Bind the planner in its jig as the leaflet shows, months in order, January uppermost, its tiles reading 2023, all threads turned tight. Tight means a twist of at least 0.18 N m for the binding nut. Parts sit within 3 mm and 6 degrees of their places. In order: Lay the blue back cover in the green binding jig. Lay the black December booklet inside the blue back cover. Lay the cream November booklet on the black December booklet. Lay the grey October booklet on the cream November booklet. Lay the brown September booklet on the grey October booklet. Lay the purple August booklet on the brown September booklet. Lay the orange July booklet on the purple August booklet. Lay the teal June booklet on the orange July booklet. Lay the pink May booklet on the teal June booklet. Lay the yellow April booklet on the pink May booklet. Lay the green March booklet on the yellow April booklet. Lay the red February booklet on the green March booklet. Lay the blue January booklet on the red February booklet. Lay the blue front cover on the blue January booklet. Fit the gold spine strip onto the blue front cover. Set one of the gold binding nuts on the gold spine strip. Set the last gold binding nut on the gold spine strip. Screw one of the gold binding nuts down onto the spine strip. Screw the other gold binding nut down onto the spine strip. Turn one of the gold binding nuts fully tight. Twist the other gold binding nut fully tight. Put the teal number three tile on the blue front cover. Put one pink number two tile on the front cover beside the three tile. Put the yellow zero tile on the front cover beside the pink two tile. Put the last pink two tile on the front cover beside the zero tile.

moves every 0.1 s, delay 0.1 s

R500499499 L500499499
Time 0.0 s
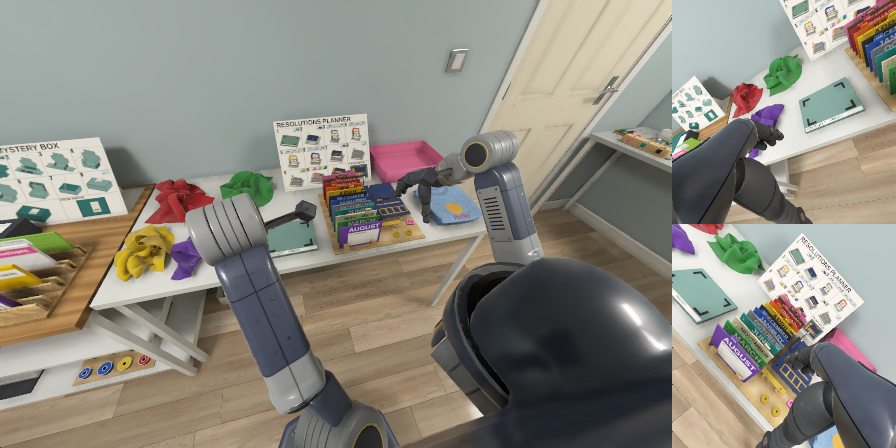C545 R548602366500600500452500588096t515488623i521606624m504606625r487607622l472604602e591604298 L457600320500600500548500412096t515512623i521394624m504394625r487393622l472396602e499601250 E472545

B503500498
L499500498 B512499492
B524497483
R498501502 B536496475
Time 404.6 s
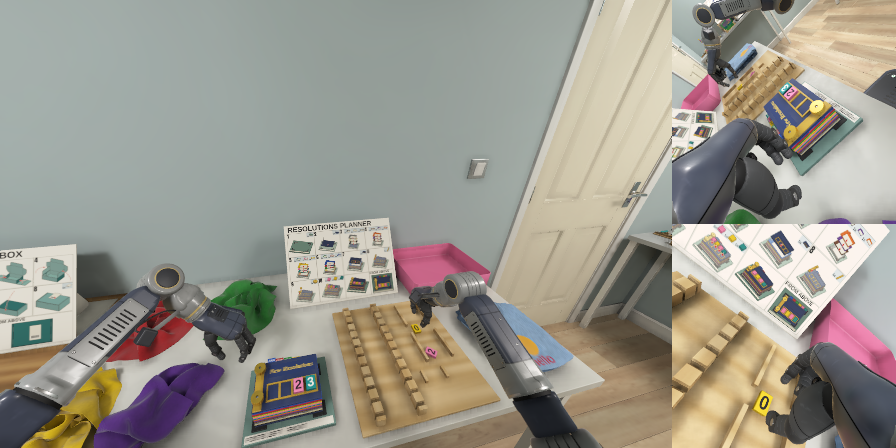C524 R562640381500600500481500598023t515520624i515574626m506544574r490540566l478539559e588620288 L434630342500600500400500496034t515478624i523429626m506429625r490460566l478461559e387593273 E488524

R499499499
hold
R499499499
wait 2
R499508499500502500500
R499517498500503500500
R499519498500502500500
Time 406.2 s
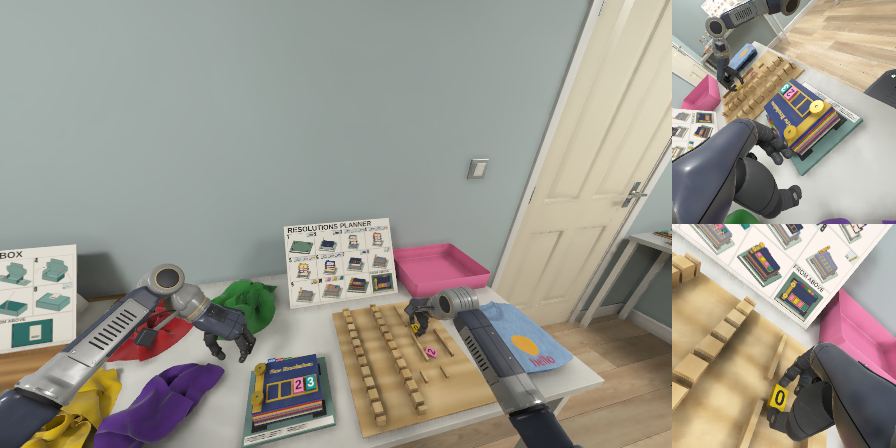C524 R561651381500600500485500599017t515525624i515568626m506543574r490540566l478539559e586625284 L434630342500600500400500496034t515478624i523429626m506429625r490460566l478461559e387593273 E488524

Rt500503499i501495498m500500499
Rt500507499i501492498m500500497r500500497l501500497
hold
Rt500508499m500500497
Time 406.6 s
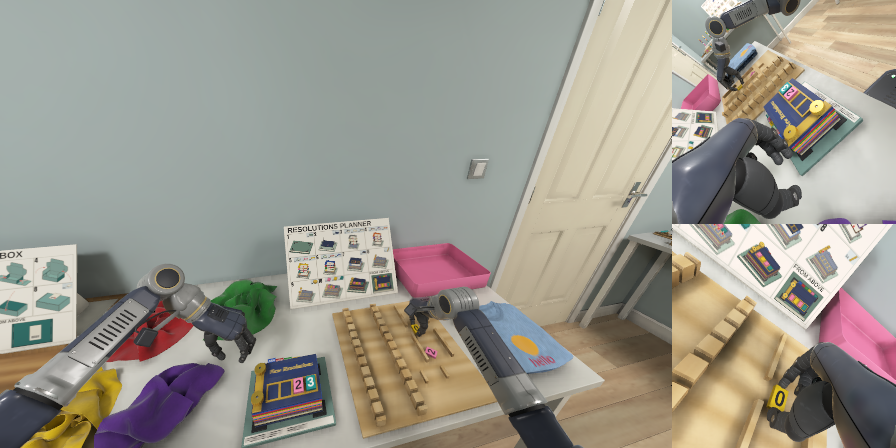C524 R561651381500600500485500599015t515525624i515566625m506544572r490540564l479539558e586625284 L434630342500600500400500496034t515478624i523429626m506429625r490460566l478461559e387593273 E488524

Rm500500497r500500497l500500498
Rm500500497l500500498
Rm500500497r500500497l500500498
R500498499t501507498m500500497r500500497l500501498
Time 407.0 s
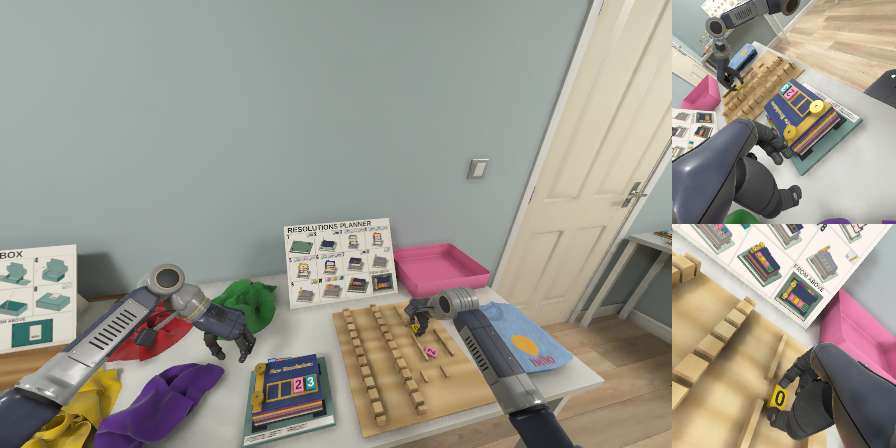C524 R561651381500600500485500599015t515525624i515566625m507544569r490540561l479539555e586625284 L434630342500600500400500496034t515478624i523429626m506429625r490460566l478461559e387593273 E488524

R500496499
R500490499m500500497r500501498l500501498
R499483499
R493475495
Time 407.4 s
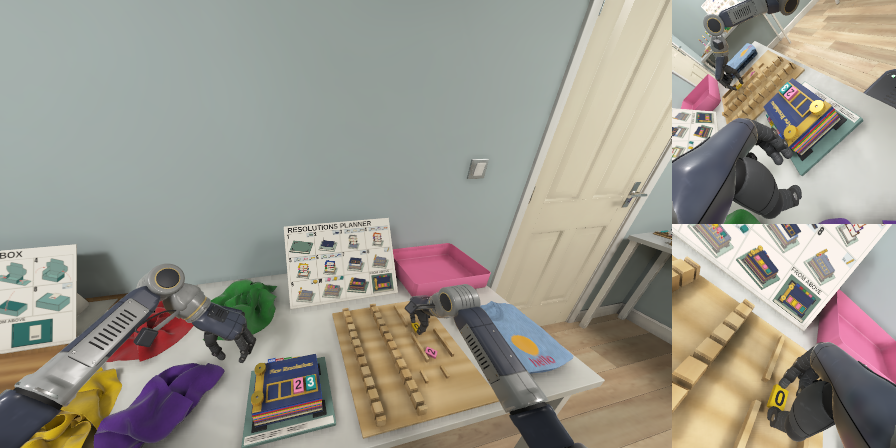C524 R561648381500600500485500599015t515525624i515566625m507544565r490541558l479540553e586624285 L434630342500600500400500496034t515478624i523429626m506429625r490460566l478461559e387593273 E488524

R485470490m500501500r499501499l500501499
R472470483501499501500
R461472477501499502500
R454478472501499503500e493502505
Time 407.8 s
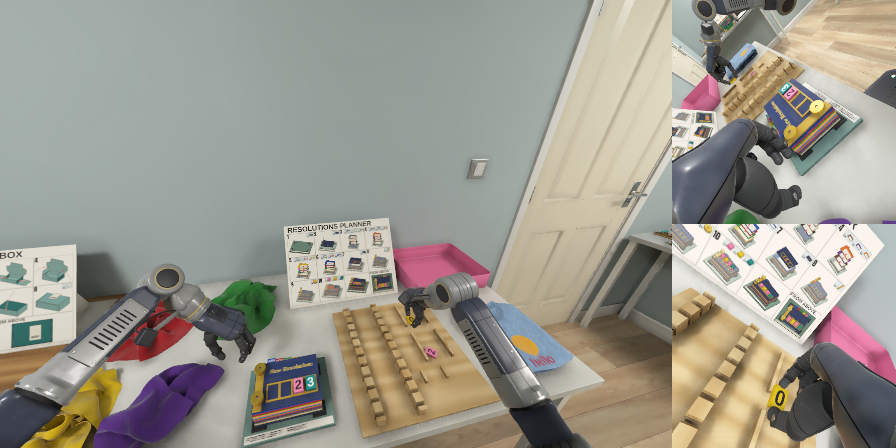C524 R552635376498600502484498599015t515525624i515566625m507545565r490542557l478541552e587622287 L434630342500600500400500496034t515478624i523429626m506429625r490460566l478461559e387593273 E488524

R450484470502499503500e491504504
R447491469501498502500e487506505
R446496468501498502500e483507505
R445499467501499503500e480508506
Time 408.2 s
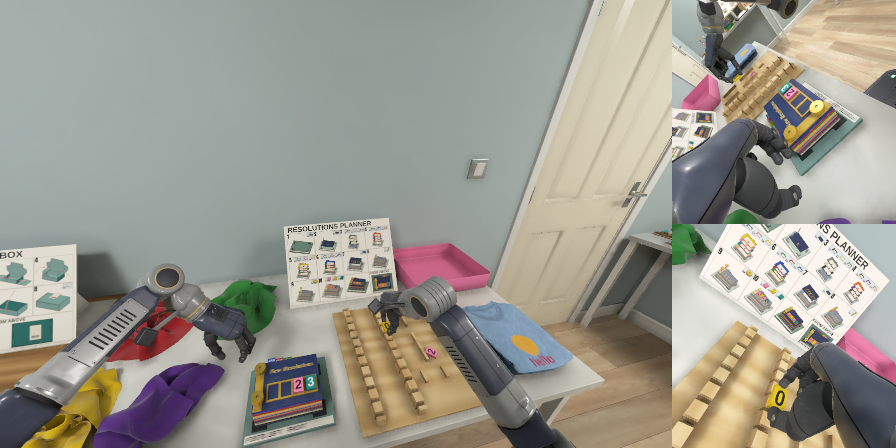C524 R529629363495600504482495598015t515525624i515566625m507545565r490542557l478541552e582624289 L434630342500600500400500496034t515478624i523429626m506429625r490460566l478461559e387593273 E488524

R445499467501499503500e479507508
R446500467501499502500e477504511
R446500468502499502500e474502513
R445500467502499503500e471501515
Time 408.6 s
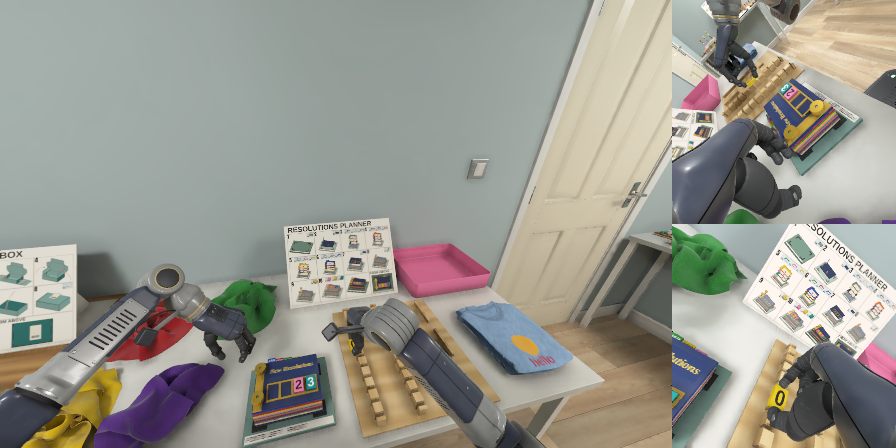C524 R505629348491599506481492598015t515525624i515566625m507545565r490542557l478541552e573627292 L434630342500600500400500496034t515478624i523429626m506429625r490460566l478461559e388593273 E488524

R446500467501499503500e468498516
R448500469501498502500e467496515
R452502471501498502500e467496513
R461505476501499502500
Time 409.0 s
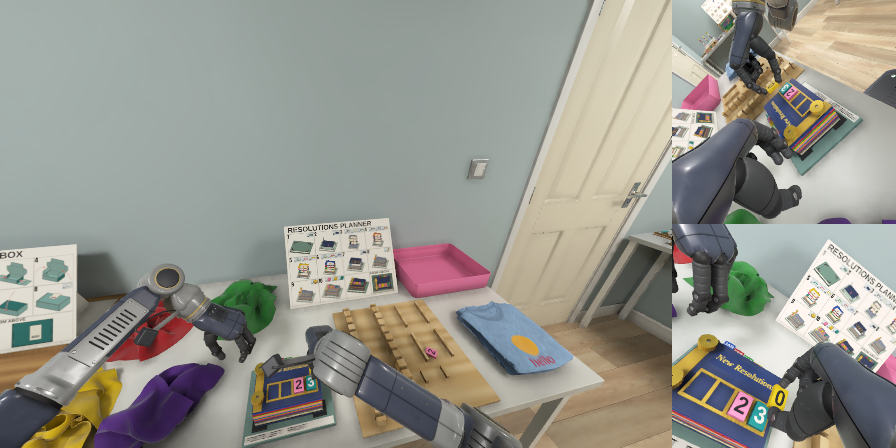C524 R481630335488599508480489597015t515525624i515566625m507545565r490542557l478541552e560627298 L434630342500600500400500496034t515478624i523429626m506429625r490460566l478461559e388593273 E488524

R471507482
R482507489501500501500
R491506493
R497503496
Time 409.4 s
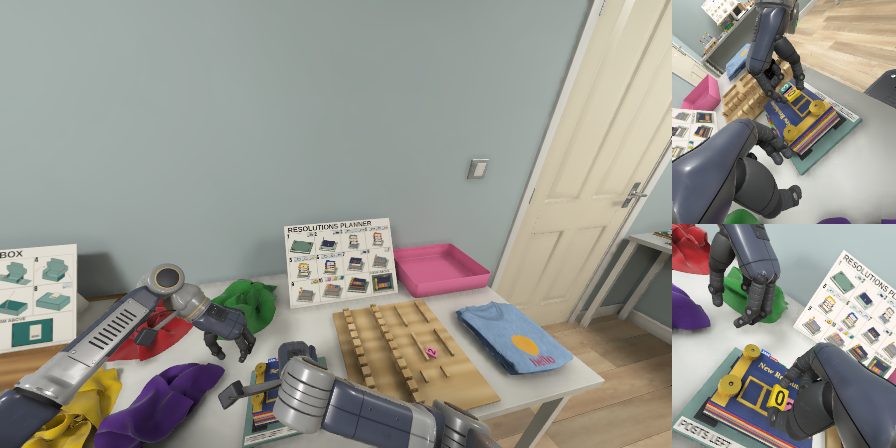C524 R469633328486599510480488597015t515525624i515566625m507545565r490542557l478541552e549627300 L434630342500600500400500496034t515478624i523429626m506429625r490460566l478461559e388593273 E488524

hold
hold
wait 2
R502499500
hold
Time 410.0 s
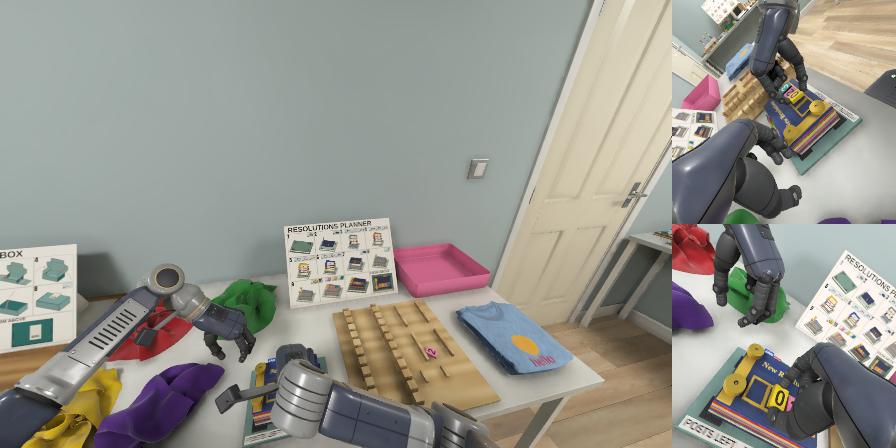C524 R469633328486599509480488597015t515525624i515566625m507545565r490542557l478541552e549627300 L434630342500600500400500496034t515478624i523429626m506429625r490460566l478461559e388593273 E488524

hold
hold
R499502500
R499503501501501501500
R499503500
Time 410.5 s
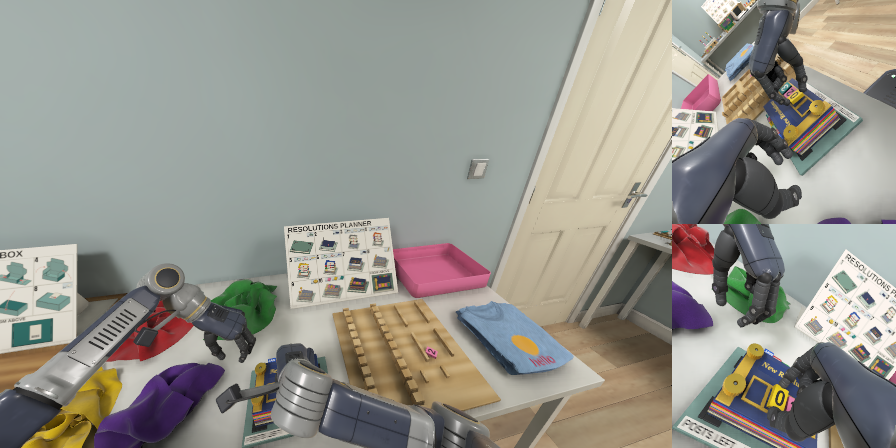C524 R469634328486598510480488597015t515525624i515566625m507545565r490542557l478541552e549627300 L434630342500600500400500496034t515478624i523429626m506429625r490460566l478461559e388593273 E488524

R501502499
R502501498
R503500498
R503500498499500499500
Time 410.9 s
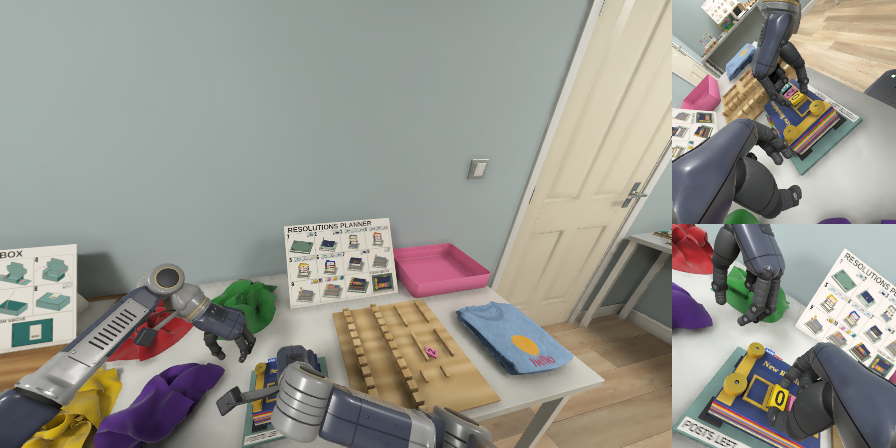C524 R469635328485598510480487597015t515525624i515566625m507545565r490542557l478541552e550628299 L434630342500600500400500496034t515478624i523429626m506429625r490460566l478461559e388593273 E488524

R503500498498500497500
R501501499497501494500
R499502500495501492500
R499502500495500492500t499505499r500501500
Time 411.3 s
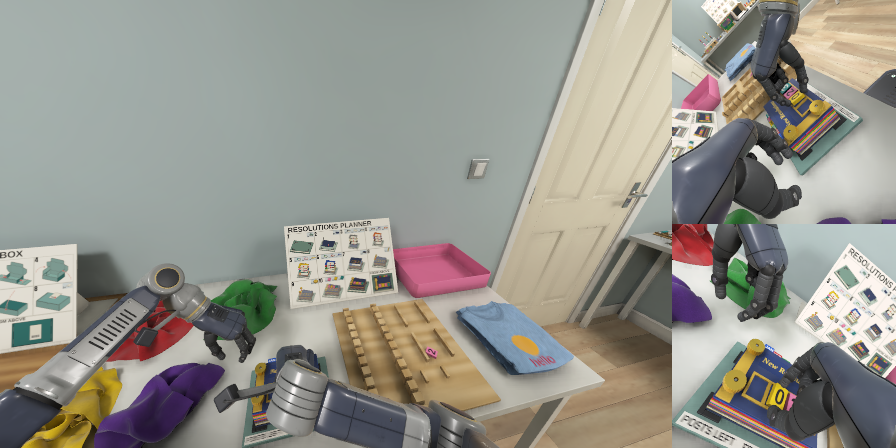C524 R470635328491599507481491598015t516527624i515567626m507545565r490542557l478541552e548627300 L434630342500600500400500496034t515478624i523429626m506429625r490460566l478461559e388593273 E488524

R499501500496500493500t499504500i500494499
R500500500497500496500t500501500i500498500r500501500
Rt500499500i500501500r500499500
Rt500498500i500503500r500499500
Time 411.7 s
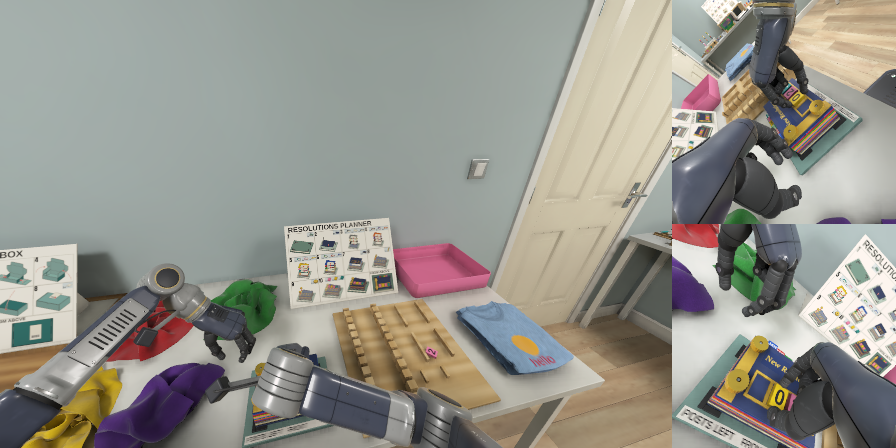C524 R469635328499600501480499598016t516526624i515567626m507545565r490542557l478541552e543623304 L435630342500600500400500496034t515478624i523429626m506429625r490460566l478461559e388593273 E488524

Rt500497500i500504500
R500500500t500496500i500504500
Rt500498500
hold
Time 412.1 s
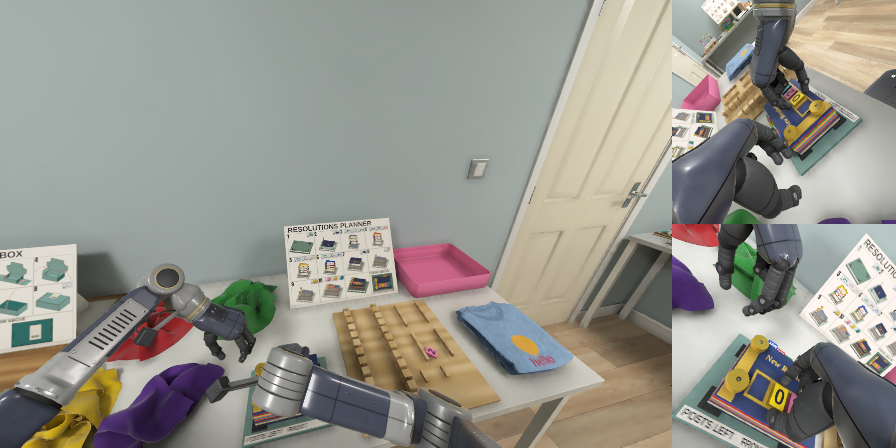C524 R469636328499600501480499598022t516522624i515572626m507545565r490541557l478541552e543623304 L434630342500600500400500496034t515478624i523429626m506429625r490460566l478461559e388593273 E488524

R502498499
R507491501500502500500i500502500m500500501r500500501l500500501
R514484504500505500500t499504500i500495499m499499509r500499509l501498508e503493507
R527485508500508500500i501494499r500499508l501498507e512496504
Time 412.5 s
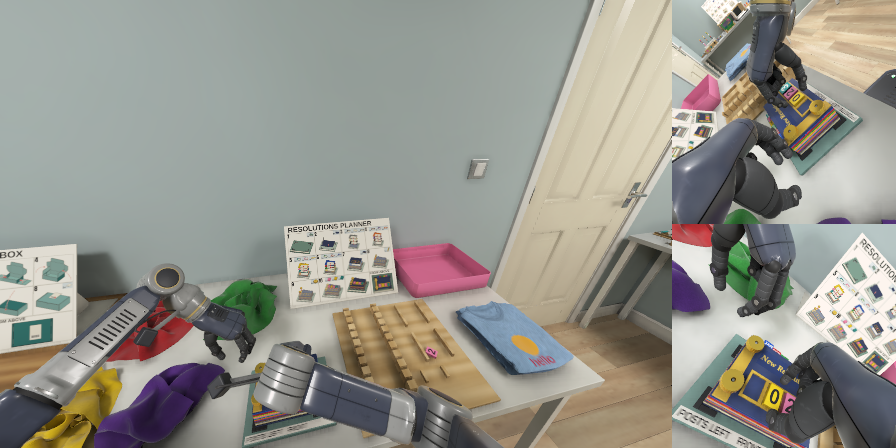C524 R471633329500600501482499598022t516522624i515573626m507545565r490541558l478541552e543623304 L434630342500600500400500496034t515478624i523429626m506429625r490460566l478461559e388593273 E488524

R540491512500511500500t499502500i500495500r500499507l501498506e522502497
R550498515500512500500t500502500i500497500m500500502r500500502e530508491
R556502516500513500500t500506499i500494499m500500498r500500498l500500498e534511486
R559503517500513500500t500501500i500498500m500500501r500501500l500501500e534511482
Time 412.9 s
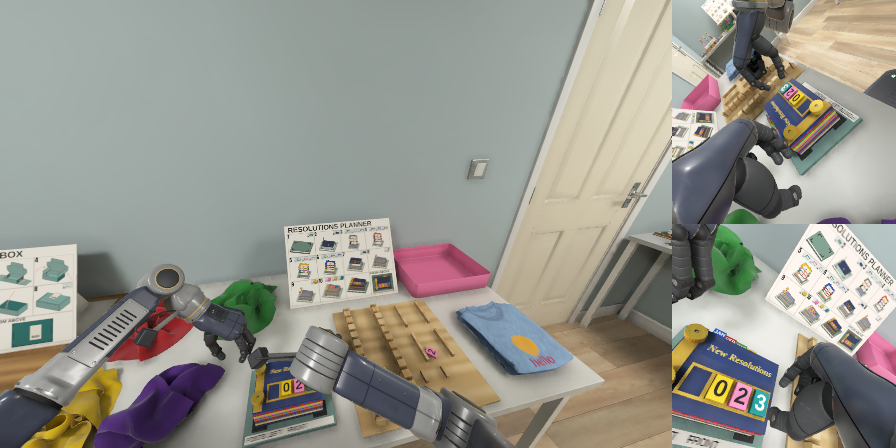C524 R489630335499600501499499600015t515526624i515568625m506543573r490540566l479539559e552623303 L434630342500600500400500496034t515478624i523429626m506429625r490460566l478461559e388593273 E488524

R559504518499513499500t500499500i500501500r500500501l500500501e533509480
R558505518499514499500e529508479
R558504518500514500500e526507478
R558504518500513500500e524506479
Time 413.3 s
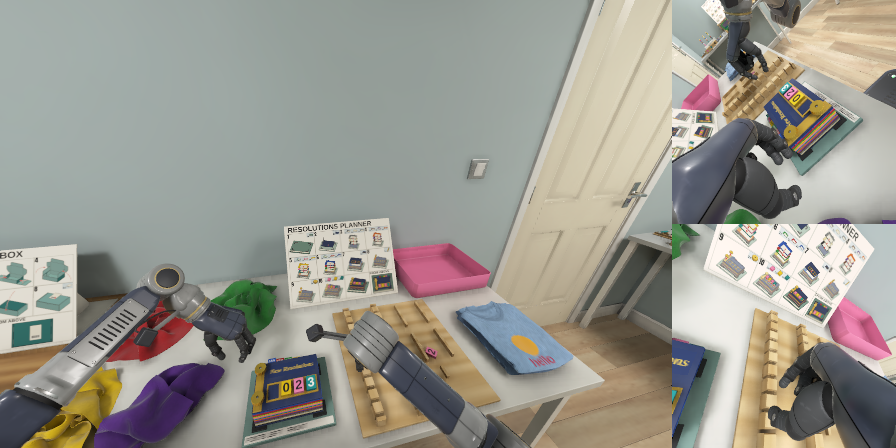C524 R515633343499600500520500598015t515526624i516567625m506543574r490540566l479539560e567628294 L434630342500600500400500496034t515478624i523429626m506429625r490460566l478461559e388593273 E488524

R559504518500513499500e521504481
R559504518500514499500e518502483
R558504517500514500500e516500485
R554505516500512500500e513500487
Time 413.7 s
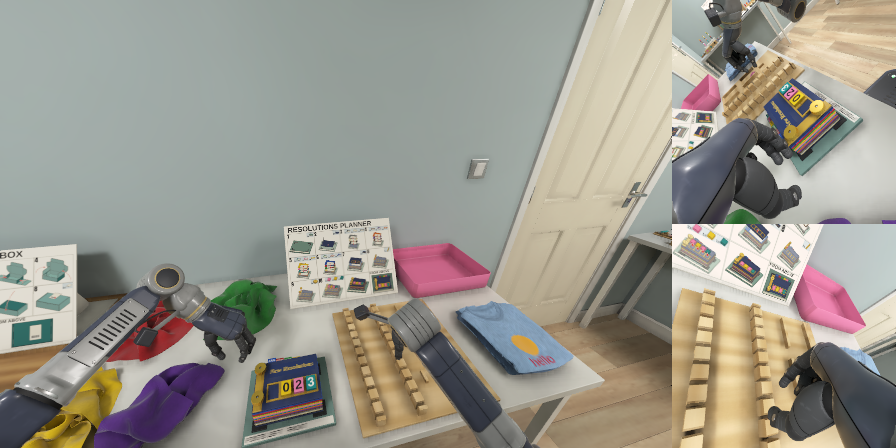C524 R541635351500600500540500592015t515526624i516568625m506543574r490540566l479539560e576630285 L434630342500600500400500496034t515478624i523429626m506429625r490460566l478461559e388593273 E488524

R550506516501511499500e511500489
R543508513501508499500e509500490
R535509510500505500500
R524508507500503500500
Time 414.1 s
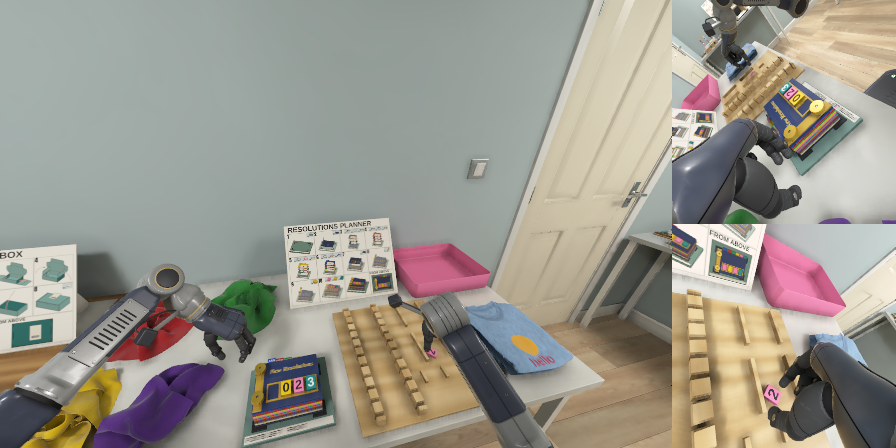C524 R562638358500600500552500585015t515526624i516568625m506543574r490540566l479539560e581630280 L434630342500600500400500496034t515478624i523429626m506429625r490460566l478461559e387593273 E488524

R515505504501502499500
R507502501
hold
R499499499500500500500
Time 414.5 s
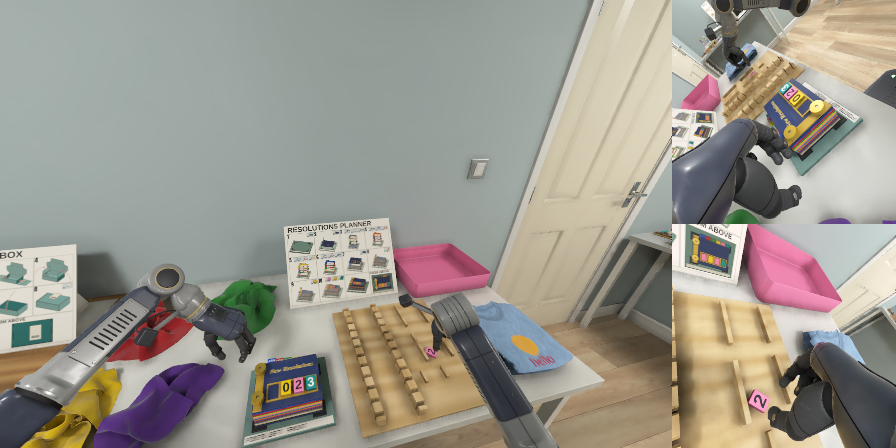C524 R568640360500600500554500584015t515526624i516568625m506543574r490540566l479539560e582631277 L434630342500600500400500496034t515478624i523429626m506429625r490460566l478461559e387593273 E488524

hold
R500501499
R500508499
R500516499500501500500
R499518499
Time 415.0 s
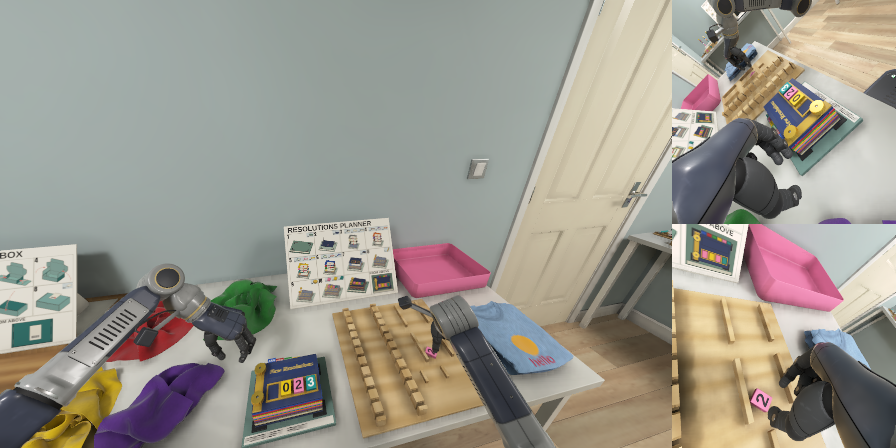C524 R568643360500600500555500584015t515526624i516568625m506543574r490540566l479539560e582632277 L434630342500600500400500496034t515478624i523429626m506429625r490460566l478461559e387593273 E488524

R500517499
R500513499
R500509498
hold
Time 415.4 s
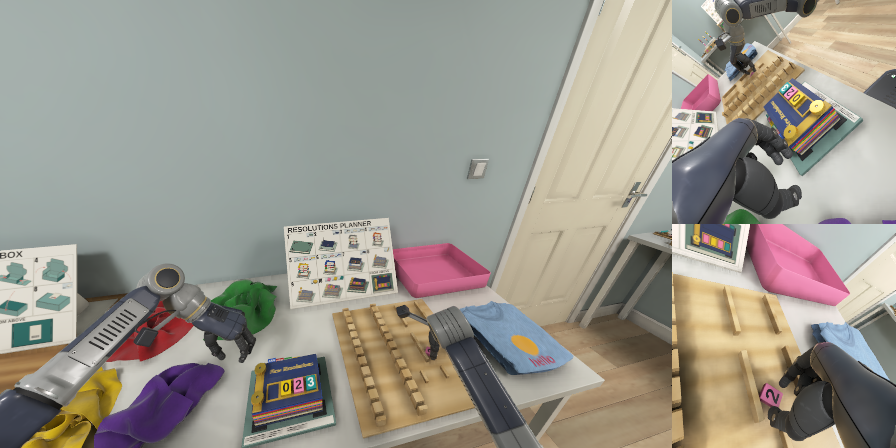C524 R568650360500600500555500583015t515526624i516568625m506543574r490540566l479539560e579634273 L434630342500600500400500496034t515478624i523429626m506429625r490460566l478461559e388593273 E488524

R500501499
hold
Rt500504500i499496500
hold
Ri500496500
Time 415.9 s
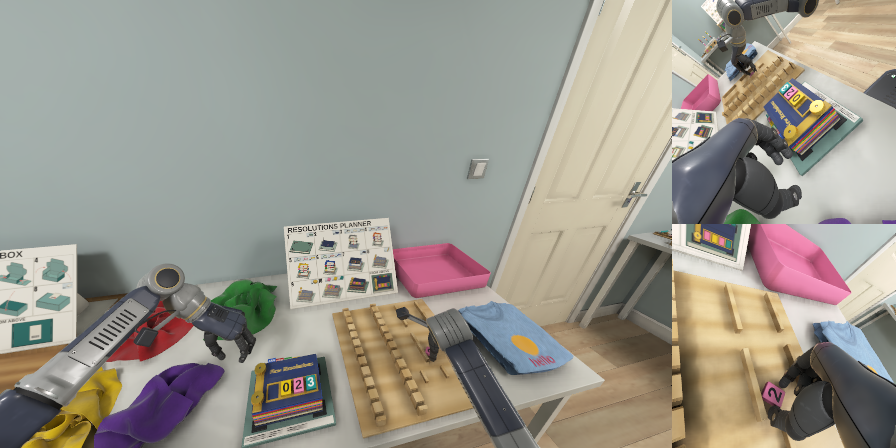C524 R568651360500600500555500583013t515527624i515566625m506543574r490540566l479539560e578635272 L434630342500600500400500496034t515478624i523429626m506429625r490460566l478461559e388593273 E488524

Rt500503500i501495500
Rt500503500
R500500499t500502499i500497499r500500499l500500499
Rt501506499i501494498m500500497r500500497l500500498
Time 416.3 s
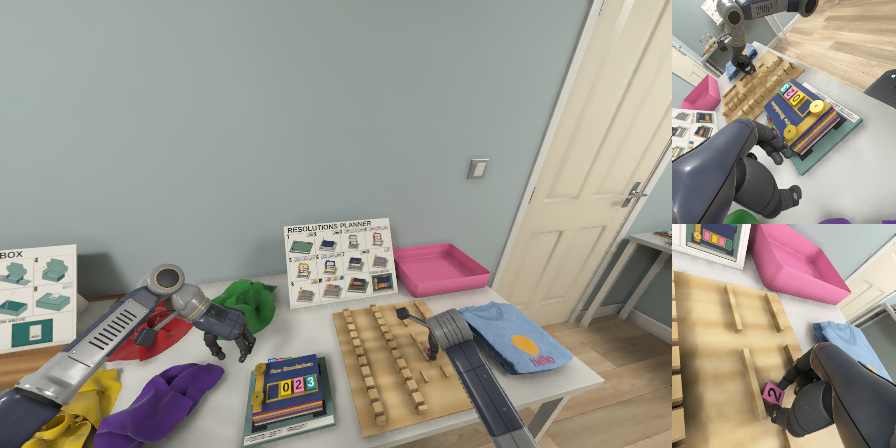C524 R568651360500600500555500583009t515529624i516563626m506543574r490540566l479539560e578635272 L434630342500600500400500496034t515478624i523429626m506429625r490460566l478461559e388593273 E488524

Rt501506498l501500497
Rt501507498i501493498m500500497r500500497
Rm500500497r500500497l501501497
Rm500500497r500500497
Rm500500497r500500497l500500498
R500499499m500500497r500500497l500500498
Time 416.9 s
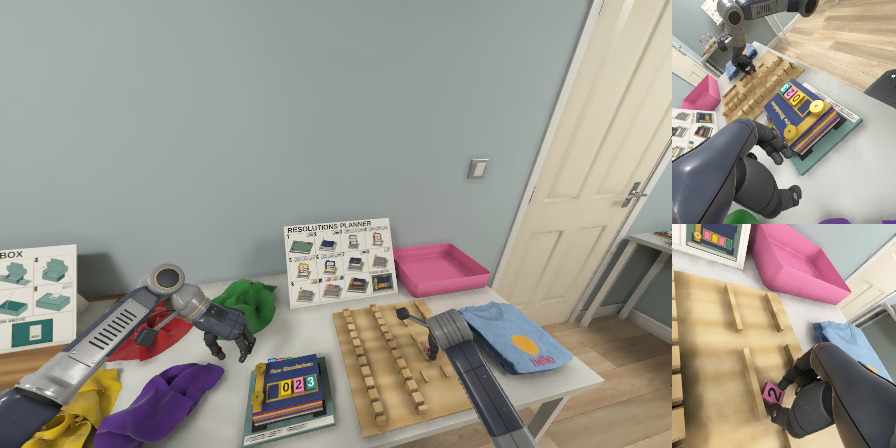C524 R568651360500600500555500583009t515530624i516563625m506544570r490540562l479540556e578635272 L434630342500600500400500496034t515478624i523429626m506429625r490460566l478461559e388593273 E488524

R500498499
R501494500500501500500m500500497r500501498l500501498
R501489500500503500500e506494508
R502489499500507500500e505493511
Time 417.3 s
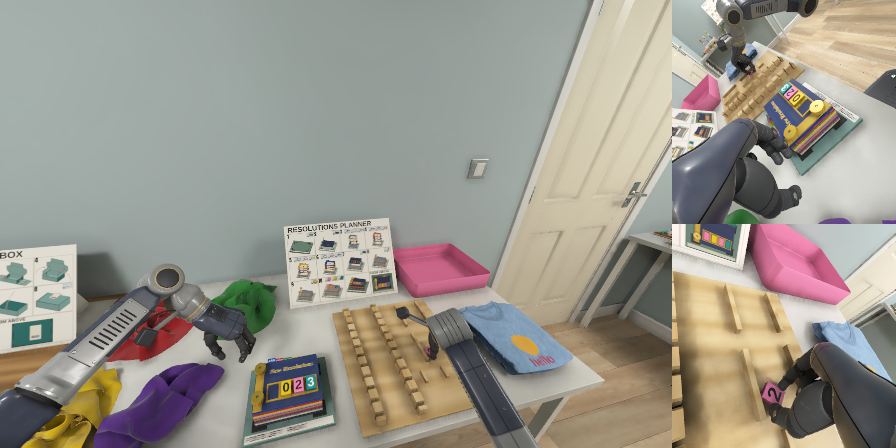C524 R568650360500600500556500583009t515530624i516563625m506544567r490540559l479540553e579635273 L434630342500600500400500496034t515478624i523429626m506429625r490460566l478461559e388593273 E488524

R504491499500514500500m500501499r500501499l500501499e501494513
R505498499500516500500e498497512
R503507499500513500500
R502510499500508500500t500503499i500497499
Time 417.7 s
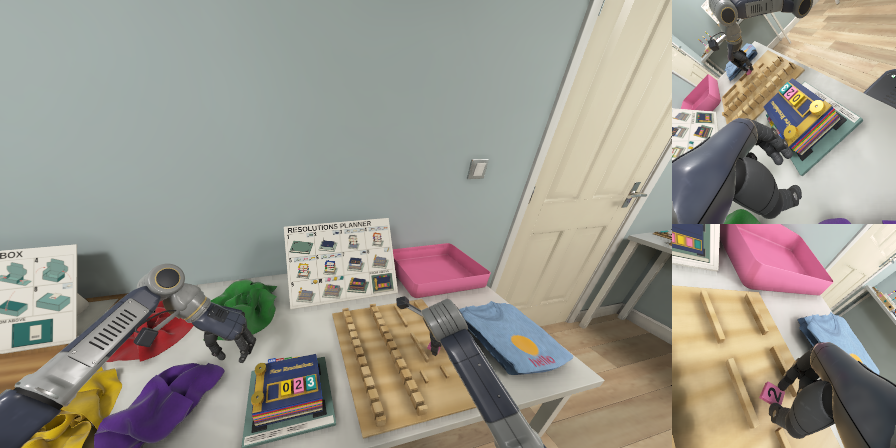C524 R569647360500600500569500572009t515530624i516563625m506544565r490542558l478541552e579633277 L434630342500600500400500496034t515478624i523429626m506429625r490460566l478461559e388593273 E488524

R501508499t499500500i500499500m500499500
R500505499t500499500i500502500r500499500l500499501
R500502499t500497500i500503500
hold
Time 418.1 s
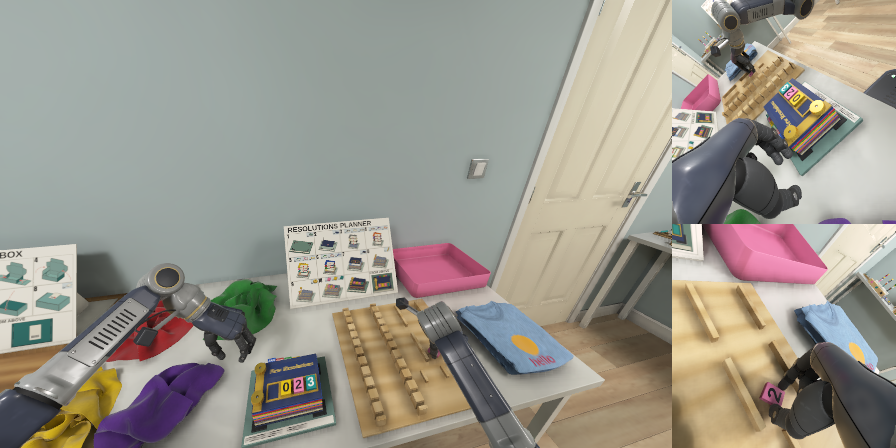C524 R570650360500600500574500567010t515529624i516563625m506544565r490541557l478541552e578633277 L434629342500600500400500496034t515478624i523429626m506429625r490460566l478461559e387593273 E488524

hold
Ri500502500m500500502r500500503l501499502
Rm500500507r500499504l501499504
Rl500499503
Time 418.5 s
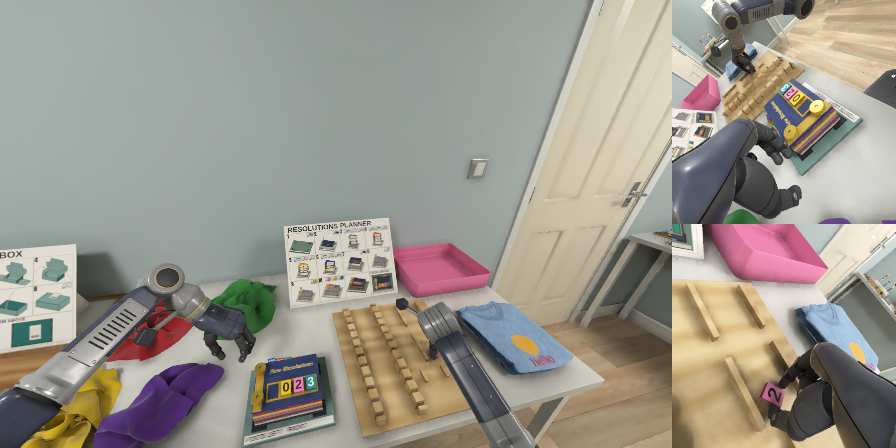C524 R570650360500600500574500567014t515526624i516567625m506543567r491540560l479539555e578634277 L434630342500600500400500496034t515478624i523429626m506429625r490460566l478461559e387593273 E488524

Rr500500505l500500502
Ri499500500m500500502l500500502
Rm500500502
R499500499m500500502r500500502
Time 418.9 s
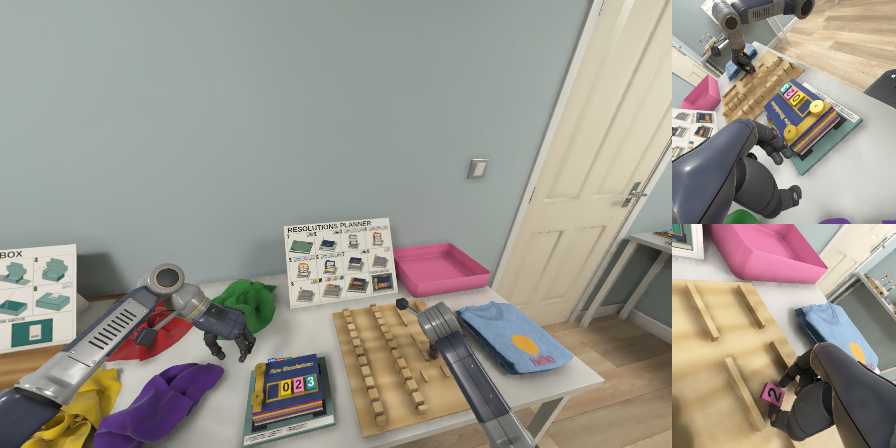C524 R570650360500600500574500567015t515526624i515568625m506543572r491540564l478539557e578634277 L434630342500600500400500496034t515478624i523429626m506429625r490460566l478461559e387593273 E488524

Rm500500502l500500502
Rm500500502
hold
R500498499
R500491499500495500500
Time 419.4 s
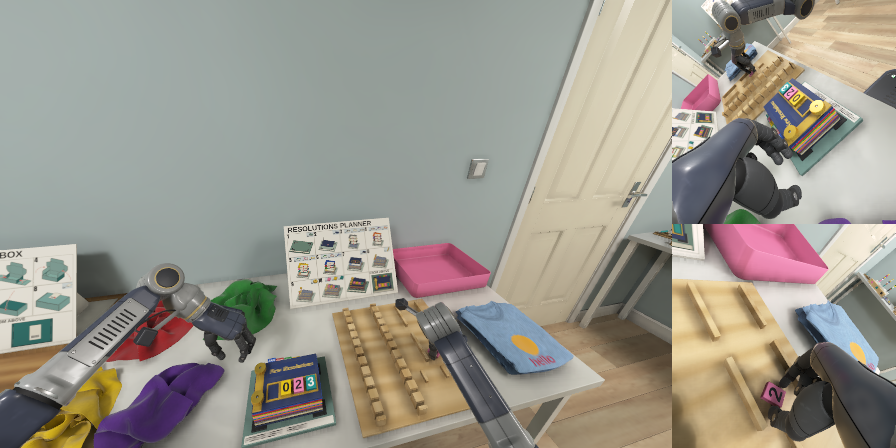C524 R569650360500600500574500567015t515526624i515568625m506543574r491540566l478539559e578634277 L434630342500600500400500496034t515478624i523429626m506429625r490460566l478461559e387593273 E488524

R500484500500488500500t500494501i500505500
R500484500500479500500
R500488500500471500500e512497488
R500491500501466500500t500498500i500502500e514496486
